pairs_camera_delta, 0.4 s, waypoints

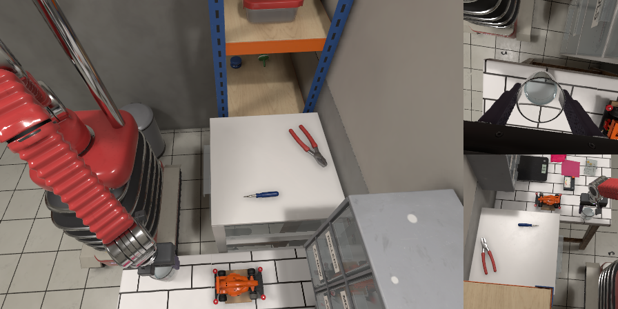R -207 329 757, 2 55 84, 100 -6 2, 78. Camera 874, -2 -54 -84

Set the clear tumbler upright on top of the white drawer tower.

position x=+3 y=-61 z=-66 rotation rx=+0.0 ry=-5.3 rz=-8.1 grip=-12
